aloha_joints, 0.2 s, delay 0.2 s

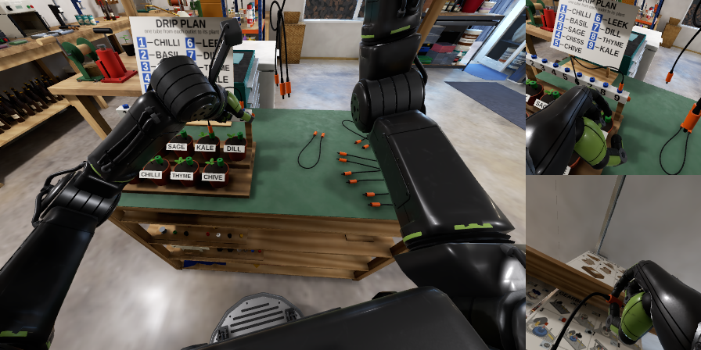R joints 99 13 -19 75 3 -45 20, 608 -196 733, 100 0 0, 0 1 100, 1, tips 14 35 106, 18 56 109, 7 45 63, -10 43 56, -22 42 51. L joints 76 12 -53 110 34 -98 110, 518 -57 264, 29 -64 -71, -91 -41 0, 19, tips 16 -23 106, 17 -71 108, 7 -43 74, -10 -41 66, -21 -39 59. Torso joints 375. Base. Camera 100 -16 492, 65 -14 -74, -21 -98 0
[1.324, 0.214, -0.918, 1.915, 0.594, -1.714, 1.915, 0.20, 0.016, -0.023, 0.106, 0.017, -0.071, 0.108, 0.007, -0.043, 0.074, -0.010, -0.041, 0.066, -0.021, -0.039, 0.059, 1.734, 0.220, -0.334, 1.317, 0.051, -0.785, 0.357, 0.01, 0.014, 0.035, 0.106, 0.018, 0.056, 0.109, 0.007, 0.045, 0.063, -0.010, 0.043, 0.056, -0.022, 0.042, 0.051, 0.375, 0.000, 0.000, 0.000]

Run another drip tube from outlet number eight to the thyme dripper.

[1.325, 0.214, -0.916, 1.914, 0.596, -1.715, 1.914, 0.20, 0.016, -0.023, 0.106, 0.016, -0.071, 0.108, 0.007, -0.043, 0.074, -0.010, -0.041, 0.065, -0.021, -0.039, 0.059, 1.736, 0.215, -0.334, 1.308, 0.039, -0.785, 0.362, 0.00, 0.019, 0.049, 0.099, 0.022, 0.040, 0.097, 0.007, 0.045, 0.063, -0.010, 0.044, 0.055, -0.022, 0.042, 0.051, 0.375, 0.000, 0.000, 0.000]
